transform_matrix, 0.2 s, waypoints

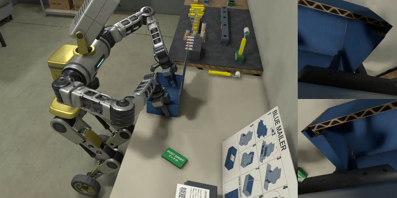R 455 -30 803, 40 1 -92, -1 100 0, 10. L 451 217 808, 41 0 -91, -1 100 0, 36. Base. Camera 580 -882 1658, -19 72 -66, 97 24 -1
right matrix: -0.915 -0.011 0.403 0.455 -0.008 1.000 0.009 -0.030 -0.403 0.005 -0.915 0.803; gripper: 0.010
left matrix: -0.913 -0.013 0.407 0.451 -0.013 1.000 0.002 0.217 -0.407 -0.004 -0.913 0.808; gripper: 0.036
base: 0.000 0.000 0.000

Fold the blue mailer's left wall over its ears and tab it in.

right matrix: -0.912 -0.013 0.409 0.455 -0.010 1.000 0.009 -0.029 -0.409 0.004 -0.912 0.799; gripper: 0.008
left matrix: -0.913 -0.022 0.408 0.452 -0.002 0.999 0.047 0.221 -0.409 0.042 -0.912 0.800; gripper: 0.015
